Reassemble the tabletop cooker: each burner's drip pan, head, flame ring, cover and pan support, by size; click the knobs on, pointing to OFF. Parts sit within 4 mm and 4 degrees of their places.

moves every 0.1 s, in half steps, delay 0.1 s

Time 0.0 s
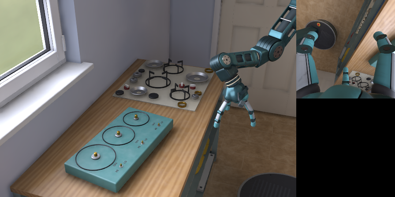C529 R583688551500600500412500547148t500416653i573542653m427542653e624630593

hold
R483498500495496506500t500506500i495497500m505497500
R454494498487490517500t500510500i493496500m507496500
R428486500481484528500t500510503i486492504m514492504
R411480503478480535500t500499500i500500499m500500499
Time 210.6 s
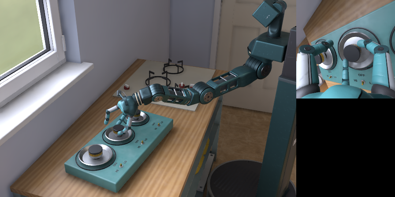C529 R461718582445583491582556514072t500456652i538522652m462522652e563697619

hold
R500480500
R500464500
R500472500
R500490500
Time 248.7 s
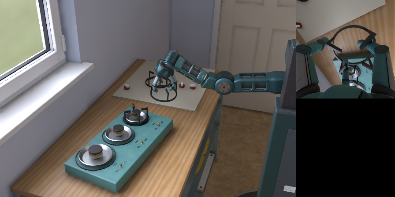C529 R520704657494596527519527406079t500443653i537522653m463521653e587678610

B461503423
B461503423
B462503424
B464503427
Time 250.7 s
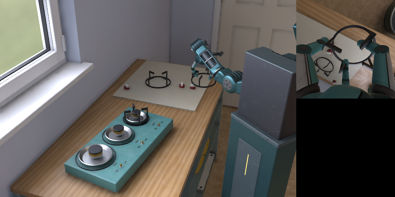C529 R574704690512596524455527415079t500443653i537522653m463521653e595678611

R498498497 B494501532
B493501542
R496498498 B492501551
B491501558
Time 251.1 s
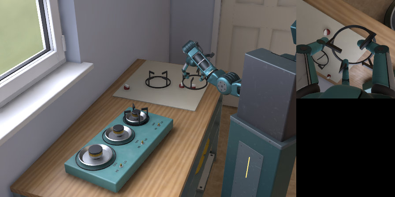C529 R557704682510596526464527411079t500443653i537522653m463521653e584678605

R499496498 B489500565
B488500571
B487500577
R499498496 B487500581
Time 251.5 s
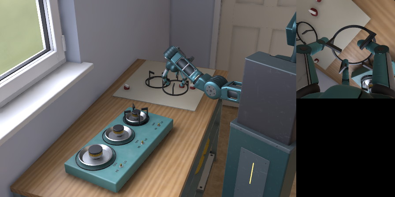C529 R526704662505596527482527406079t500443653i537522653m463521653e567677591

B486500584
B485500587
B485500589
B485500590
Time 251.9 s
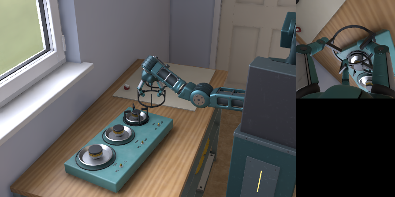C529 R494704631498596527504527404079t500443653i537522653m463521653e550678571

B485500587
B486500584
B486500581
B487500577
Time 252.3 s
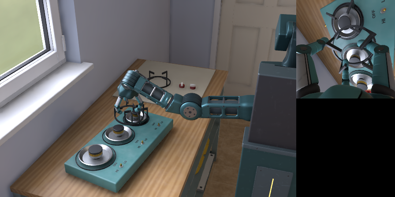C529 R469704591492596526527527408079t500443653i537522653m463521653e539678548

B488500571
B489500564
R502496503 B490500557
B491500549
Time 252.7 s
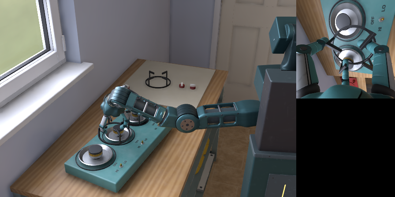C529 R457704556487596524545528415079t500443653i537522653m463521653e534678528

B493500540
R501498502 B494500531
B496501520
R502498503 B498501511
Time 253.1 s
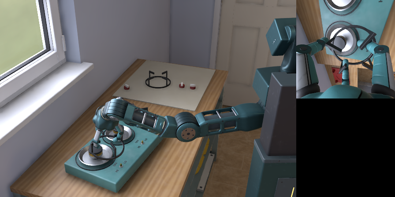C529 R453704536484596523554528420079t500443653i537522653m463521653e533678517

R501498504
R501498504
hold
hold
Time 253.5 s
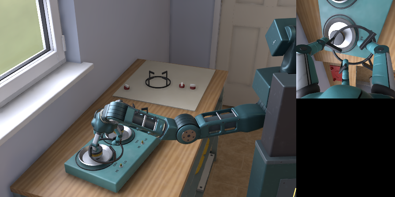C529 R453704534484596522555527421079t500443653i537522653m463521653e533678517

R502498499
hold
hold
R504498516500502500500 B500500500
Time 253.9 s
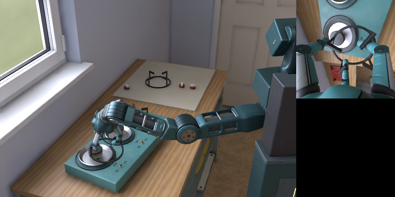C529 R453704534484596522555527421079t500443653i537522653m463521653e533678517

R508498539500506500500
R511498566500512500500
R513498587500516500500
R517498599500518500500
